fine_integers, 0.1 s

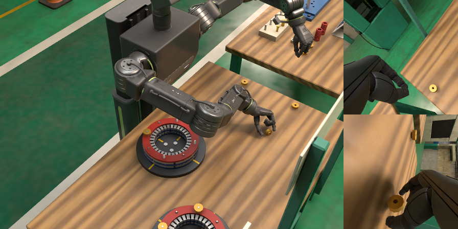R 487 118 20, 62 -33 -71, 47 88 0, 29, tips 12 10 104, 12 68 105, 5 37 62, -8 34 56, -18 33 50. L 453 358 238, 0 0 -100, -95 30 0, 0, tips 12 -35 104, 15 -44 106, 5 -37 57, -8 -34 51, -18 -34 46. Base. Camera 801 -908 1172, -42 54 -72, 79 61 -1
48653,11829,1969,5704,23013,-2315,2929,1240,1021,10428,1219,6766,10531,500,3654,6218,-809,3373,5556,-1752,3255,5001,45278,35848,23824,-18575,25306,-67,0,1238,-3490,10404,1487,-4401,10573,546,-3691,5732,-832,-3446,5089,-1780,-3378,4593,0,0,0

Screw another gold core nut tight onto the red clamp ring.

48653,11848,1964,5720,23017,-2310,2233,1240,1521,10429,1219,6266,10531,502,3675,6183,-810,3372,5556,-1818,3264,4937,45278,35879,23817,-18584,25313,-72,0,1253,-3803,10302,1518,-4081,10470,544,-3691,5782,-841,-3407,5111,-1746,-3385,4593,-3,4,0
